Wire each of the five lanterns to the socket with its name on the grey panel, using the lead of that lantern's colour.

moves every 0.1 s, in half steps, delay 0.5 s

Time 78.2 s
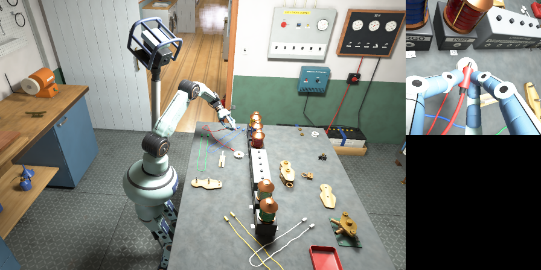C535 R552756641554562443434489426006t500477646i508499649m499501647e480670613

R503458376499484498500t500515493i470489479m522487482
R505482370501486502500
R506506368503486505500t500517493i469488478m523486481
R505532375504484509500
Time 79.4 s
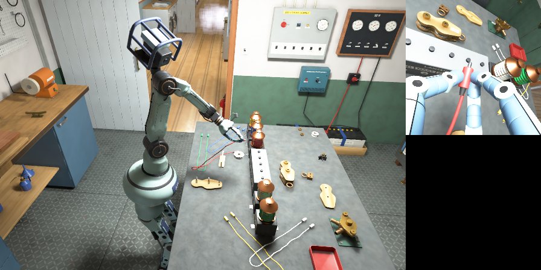C535 R556732568575555464464488408006t500477646i508499649m499502647e454639560

R515618486504494512500
R521600492504496507500
R524576495
R519550497
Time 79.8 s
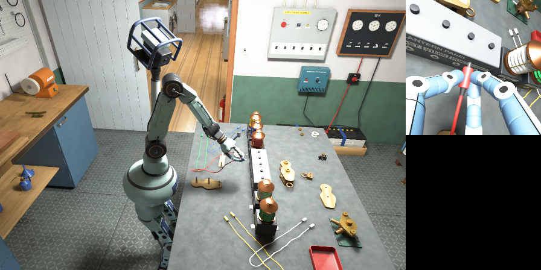C535 R556756552568568474474490404005t500477646i508499649m499502647e466642559

R515530499
R509514500t500520491i466486473m527484477
Rt500515493i471489479m522487482
R500500500
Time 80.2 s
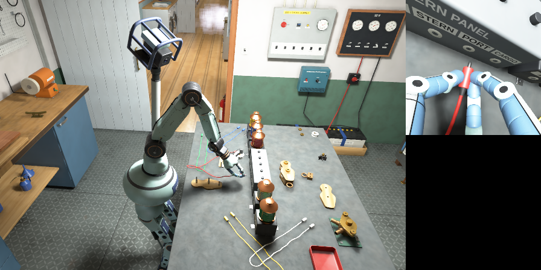C535 R560781549562575480479491403005t500477646i508499649m499502647e489654558

hold
Rm521487483
R502498499t500515494i472489481m521487484
R506496499499502498500t500514494m520487484
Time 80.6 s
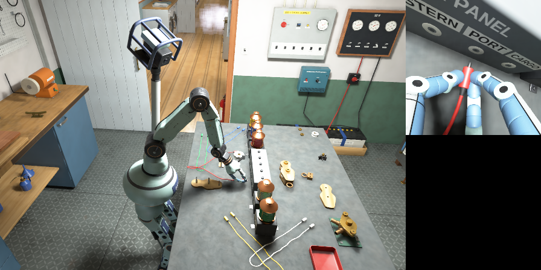C535 R563789549563575480479491403005t500477646i508499649m499502647e497660559

R509496500501504497500i473490481
R507496501i473490482m520488485
R506496499t500513494
R508496498499502498500m519488485
R508498498
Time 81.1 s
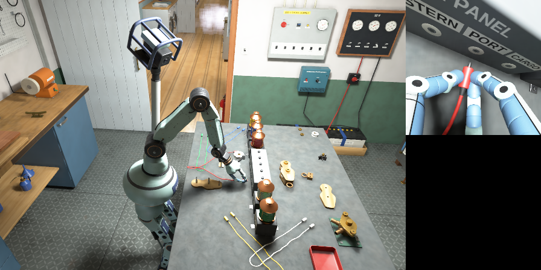C535 R563789549563575480479491403006t500477646i508499649m498502647e497660558

R507500501500500500500
R506500499t500513495
R504500500i474490483
R504500500
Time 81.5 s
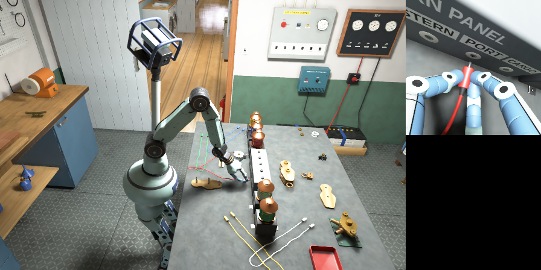C535 R565788549563575479478492403006t500477646i508499649m498502647e497660559

R504500500
R506500499
R506500499t500514494i473490482m520488485
R509500500500502500500t500516493i471489479m523487482
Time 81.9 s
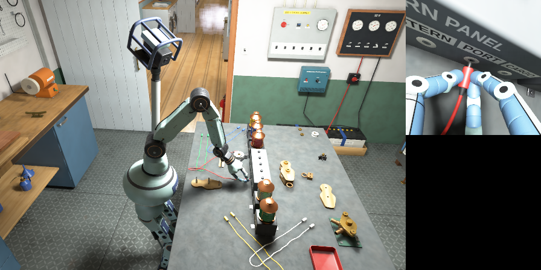C535 R567788549563574479477492403006t500477646i508499649m498502647e498660559

R513500498500504500500t500518492i469488477m525486480
R513502500500504500500t500519491i468487475m526485478
R515502499499504498500
Rt500510495i472494478m523491480
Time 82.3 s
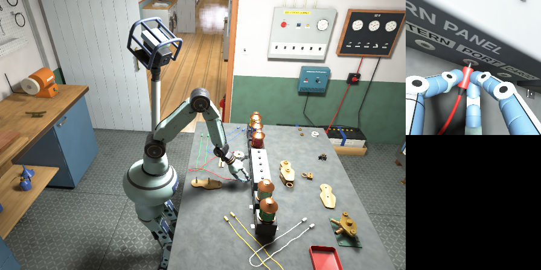C535 R568788549563574479477492403006t500477646i507499649m498501647e498661559

hold
Rt500496504i496508499m498505501
R498500501
Rt500497504
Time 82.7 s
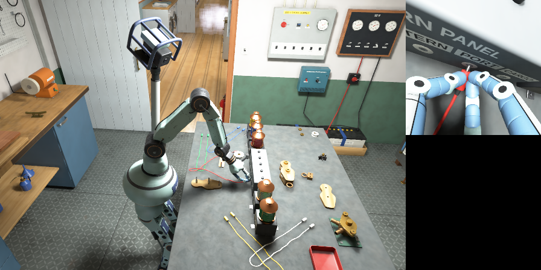C535 R569787548563574478475492403002t500486642i507494648m498497646e498661559

Rt500501502
Rt500504501
Rt500491500i503505500m497503500
R502500499t500492499
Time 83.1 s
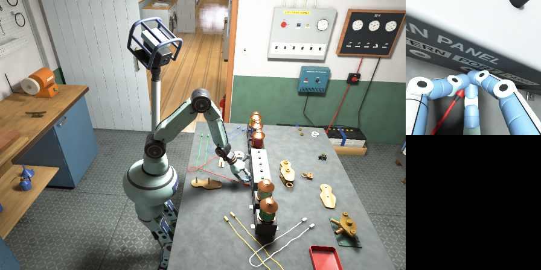C535 R570788548563574476474492404001t500486643i508495647m498498645e499662559

Rt500492499i502503499m498502499
Rt500490500i500501499
hold
hold
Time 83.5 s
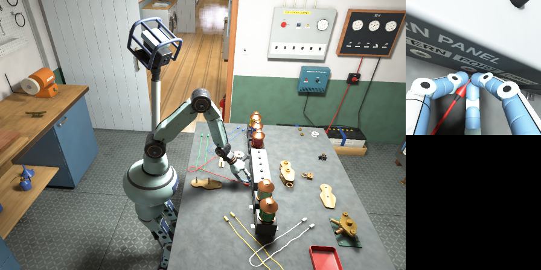C535 R570788548563574476474492404003t500484647i507501648m494502648e499661559

hold
hold
hold
hold
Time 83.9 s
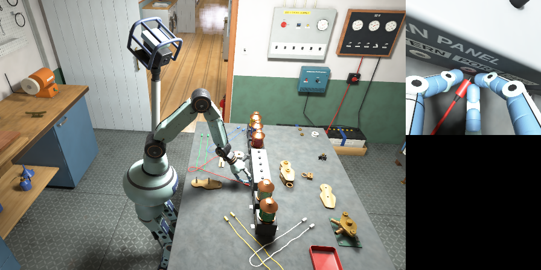C535 R570788548563574477474492404014t500475646i509505647m492505647e499662559

R491504495501508502500
R483510493500518504500
R484520495500526504500
R488526495500528504500
R494526496500518504500
R496524500499508503500
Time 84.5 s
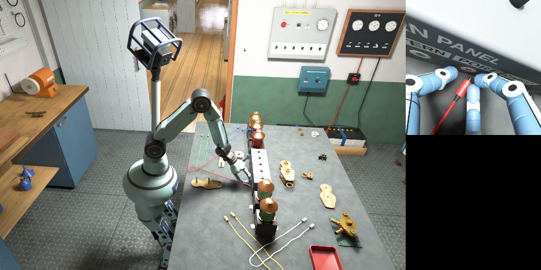C535 R570788548563574477474492404018t500468647i508505647m491505647e499662559

R497520499
R499516498
R499512498
Rm497500501
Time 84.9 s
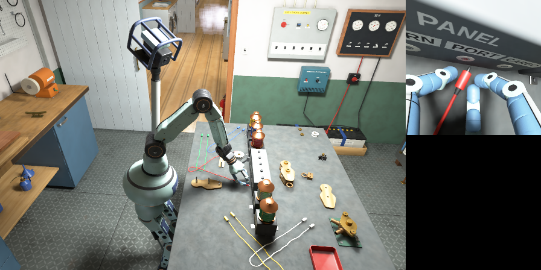C535 R567792546556576467458491410018t500468647i508505647m491505647e501664562

Rt500498501m496500501
R499510498m494500502
Rt500504501i496497500m503497501
hold
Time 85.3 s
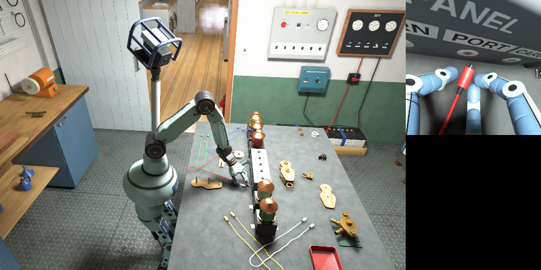C535 R566795546554576465455491411017t500469646i508505647m493505646e504667563

Ri495497500
Rt500505500
Rt500506500
hold
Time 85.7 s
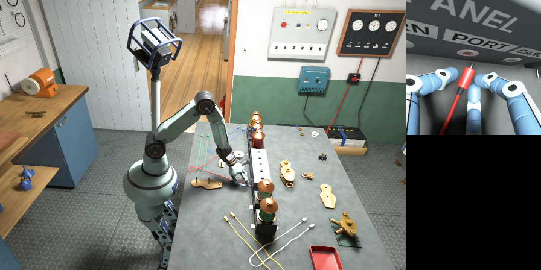C535 R567795546555576465455491411017t500469646i508505647m493505646e504667563

Rt500505500
Rt500505498i489495494m508496495
Rt500514494i478489485m519489486
Rt500522489i469484474m528484476
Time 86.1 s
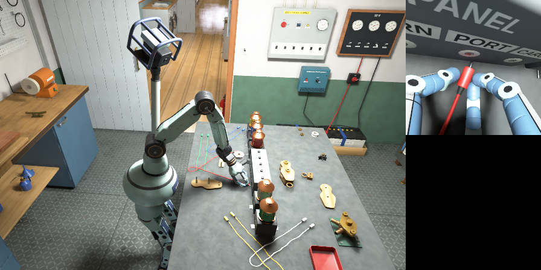C535 R567795547555576465455492411012t500472647i507503648m495503647e504667563

Rt500523489i468484472m530483474
hold
R498506496t500521490
R495498498
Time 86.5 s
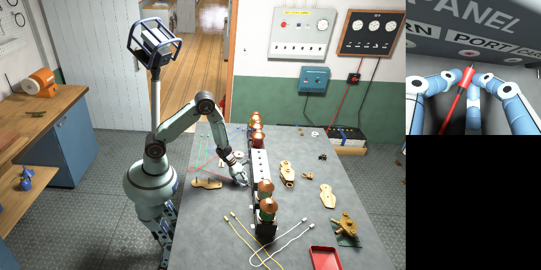C535 R567795547555576465455492411008t500475646i507502648m495503647e504667563

R488486499499498503500
R483470502500494500500t500519491i471486476m526485478
R478460504500488500500t500514494i476489482m521488483
R479460504500476500500
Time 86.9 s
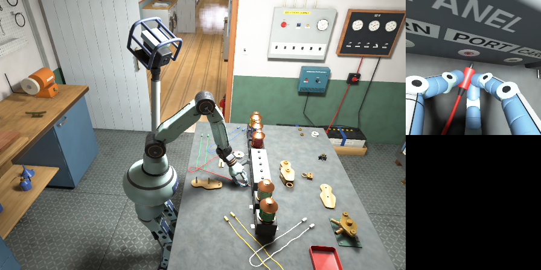C535 R567795547554576465455491411006t500477645i506501647m496502646e504667563

R484466504500468500500
R489482505500474500500
R496498506500482500500
R505512506500490500500
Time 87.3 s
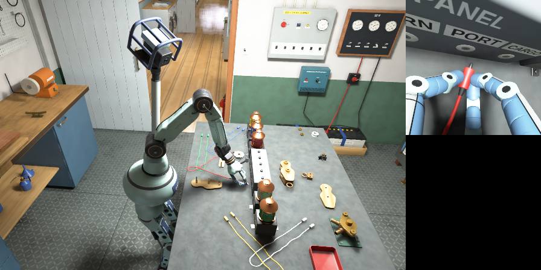C535 R564791547555576467458491410006t500477645i506500647m496502647e501664563

R509518505
R505514502
hold
R500500500
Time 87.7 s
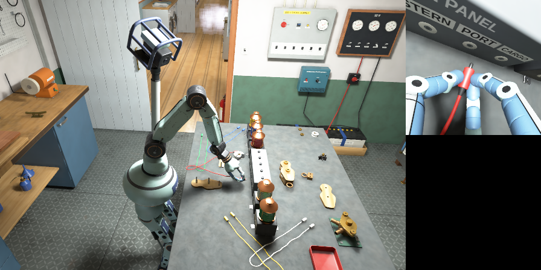C535 R560785548561576478476491403006t500477645i506500647m496502647e493657559

hold
hold
hold
hold
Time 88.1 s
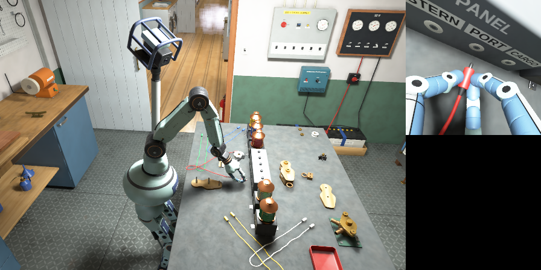C535 R562788549561576479479491403006t500477645i506500647m496502647e496659559

R510500497498494496500
R522498496495488494500
R524498495495488494500
R521498496498492496500
R517498498
R513500500
R509500500499500498500
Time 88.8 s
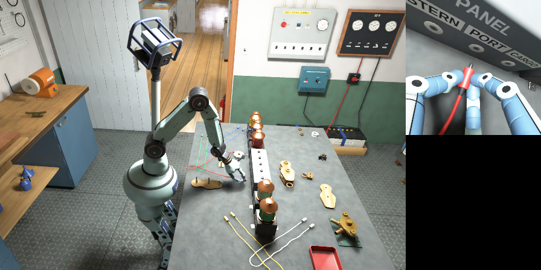C535 R563788549562576480481490402006t500477645i506500647m496502647e496659558

Ri477494485m521493486
Rt500507497i476494484m522493485
Rt500496504i498506501m501505502
hold
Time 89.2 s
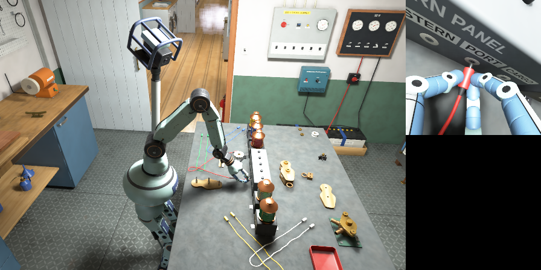C535 R567787548566573482486489402006t500477645i506500647m496502647e498660557

Rt500498503
Rt500502501
Rt500504501
Rt500504501
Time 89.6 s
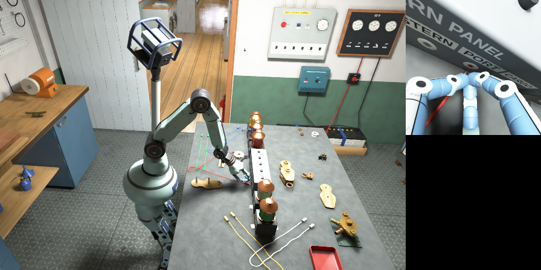C535 R569787548566573482486489402002t500485642i506496646m496497645e498661557

Rt500489499i502504499m497503499
Rt500490499
Rt500490499i501503499
Rt500490501
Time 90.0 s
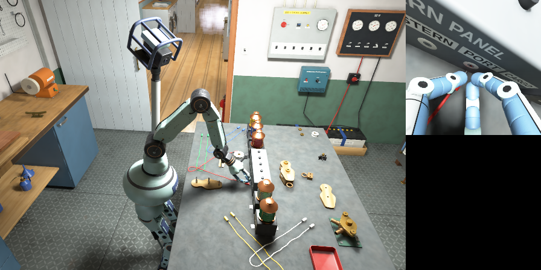C535 R569787548566573482486489402004t500483646i507501648m494502648e498661557

hold
hold
Rt500498500
hold
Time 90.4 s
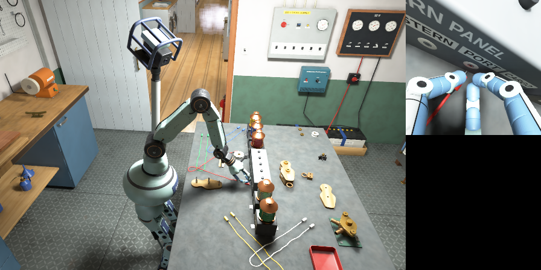C535 R569787548566573482486489402010t500478646i508503647m493504647e498661557

hold
hold
R496506502501510502500
R495512503502520504500
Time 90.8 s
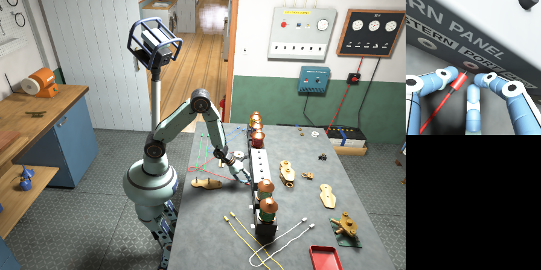C535 R569787548566573482486489402018t500468647i508505647m491505647e498661557

R496516504503528505500
R496520502505532506500
R498522501504522504500
R500524500501510502500
R500522500500504500500
R501516502500502500500
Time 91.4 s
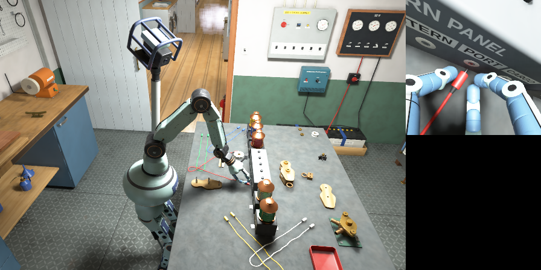C535 R568789548564574478479489403018t500468647i508505647m491505647e499662559

R500510500
hold
Rm497499501
hold
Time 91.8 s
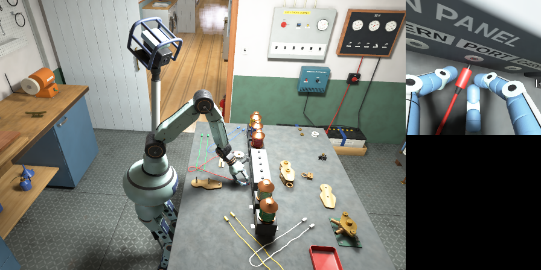C535 R567794548557576470464490407018t500468647i508505647m491505647e502665562

Rt500505500i495497500m503497500
R500510500
Rm504497500
Rt500505500
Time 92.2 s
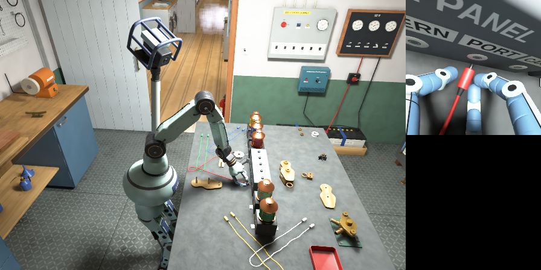C535 R568795548557576470463491408017t500469646i508505647m493505646e504666563

R498510496
Rt500504500
Rt500505500
hold
Rt500504499i490496495m506496496
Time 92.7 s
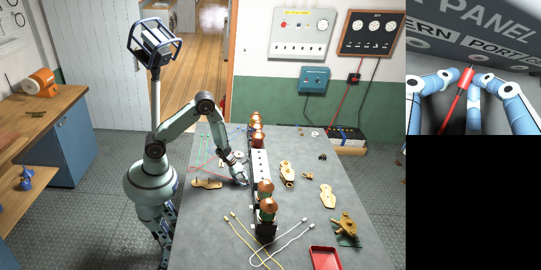C535 R568795549558576470463491408012t500472646i507503648m494504647e504667563

Rt500512495i479490486m517490488
Rt500520490i470485476m527484478
Rt500523488i468484472m529483474
Rt500522489
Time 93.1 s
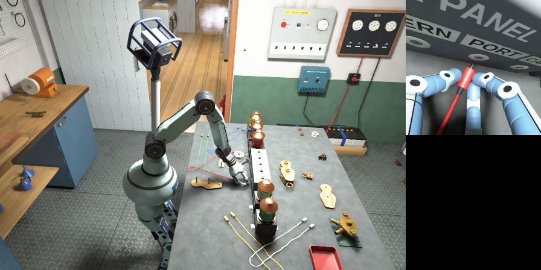C535 R568795549558576470463492408010t500474646i508502648m495503647e504667563

Rt500521490
hold
R495498498
R488488499
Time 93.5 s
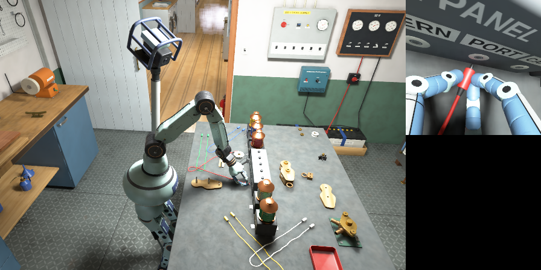C535 R568795549558576470463491408007t500477646i506501648m496502646e504667563

R484474499500496500500t500518492i471486476m526485478
R479462502500494500500t500514494i475488482m521488484
R479458502500486500500
R479462502499476498500
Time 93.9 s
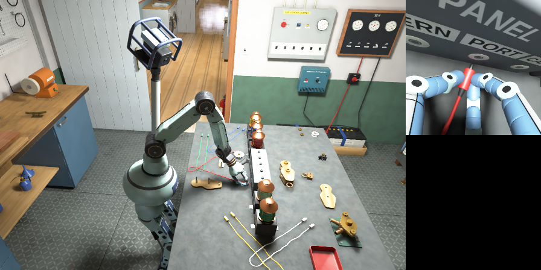C535 R568795549557576470463491408006t500478645i506501648m496502646e504667563

R484478499499480498500
R496498500500488500500
R504512500
R509518500
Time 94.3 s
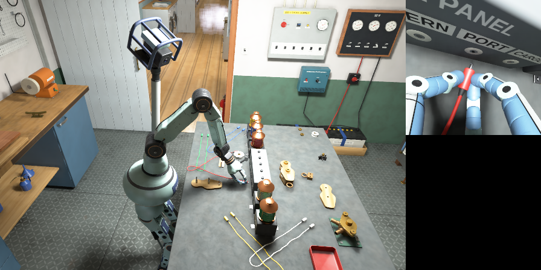C535 R564790549558576471465491407006t500478645i506501648m496502646e499662562

R506514499
hold
hold
hold
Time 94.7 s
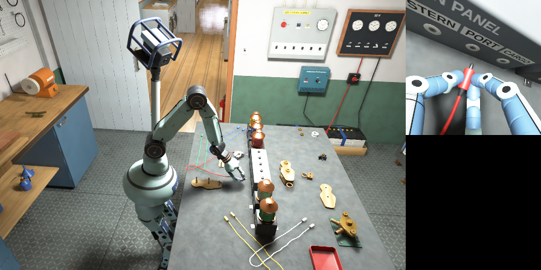C535 R561785549562576479478491403006t500478645i506501648m496502647e494657559

R511498499498494501500t500513495i477489484m520488485
R519496497498488501500t500512495i478490484m519489486
R521498496498488501500t500511496i479490486m518490487
R518498496498490501500i479491486
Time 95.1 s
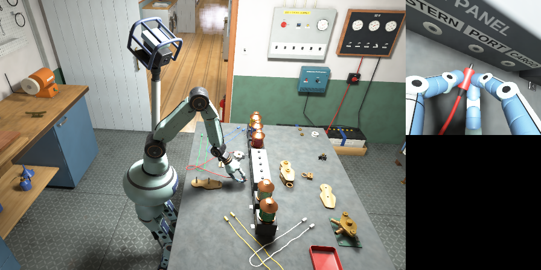C535 R562788549562576479479491403006t500477645i506501648m496502647e496659559

R514498497t500511496i480491487m517490488
R509500500
R504500500t500511496
hold
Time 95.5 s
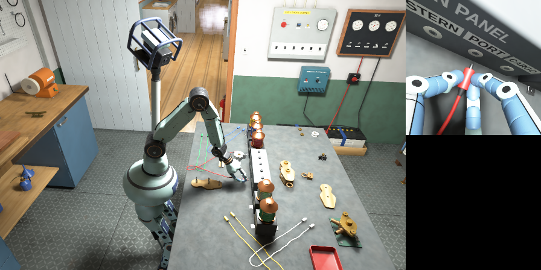C535 R564788549562576480482490402006t500477645i506501648m496502647e496659558

Rm517491489
hold
hold
R502500499i481492488
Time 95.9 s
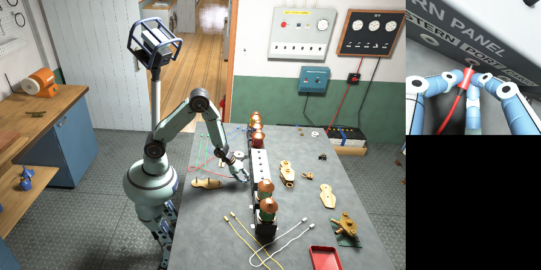C535 R567787548563576483487489401007t500477646i506501648m496502647e497660557

hold
R504500500t500510496
hold
hold
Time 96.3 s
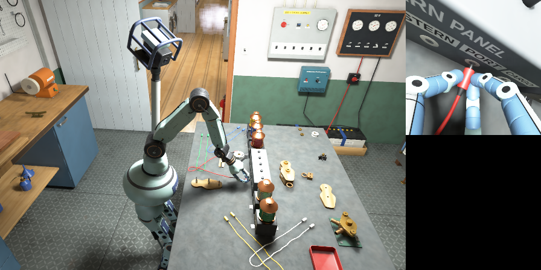C535 R568787548563576483487489401007t500477646i506500648m495502647e497660557

Rt500512495i479491486m519490487
Rt500514494i477490484m521489485
Rt500515493i475489482m523488483
hold
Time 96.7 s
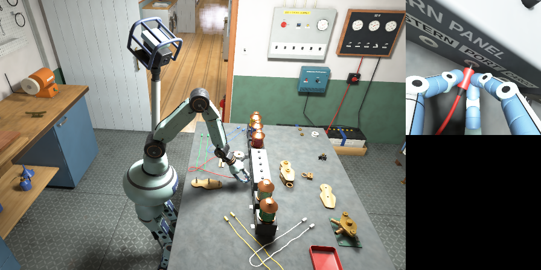C535 R568787548563576483487489401007t500477646i506500648m495502647e497660557

Rt500515493m523487482
hold
hold
R504502500
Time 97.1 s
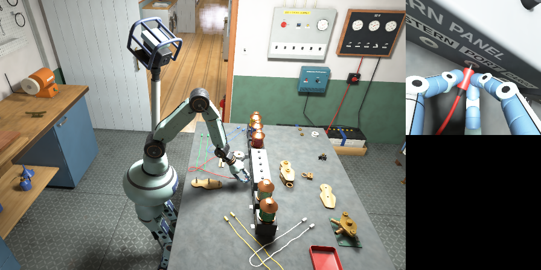C535 R568787548563576483487489401006t500477646i506500647m495502647e497660557

hold
R506500499
R506500499
R506502499500502500500
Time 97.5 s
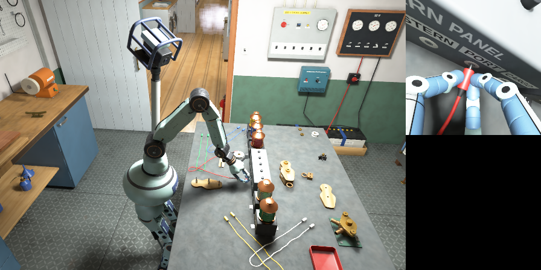C535 R568787548563576483487489401006t500478645i505500647m495502647e497660557

hold
hold
hold
R506500499
